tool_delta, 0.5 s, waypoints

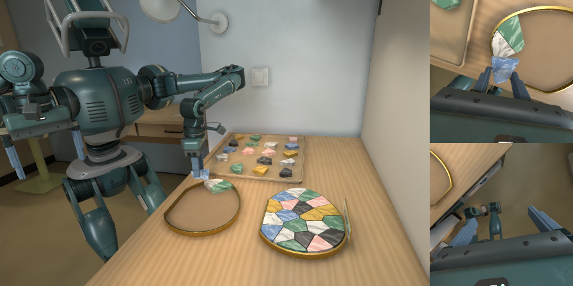R -381 214 523, 0 100 0, -71 0 -70, 110. L -81 373 765, 0 100 0, -17 0 -99, 43. Base. Camera 444, -2 35 94, 100 7 0

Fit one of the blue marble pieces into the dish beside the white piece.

R500500500500500500500 L494525517499500444496 B500500500
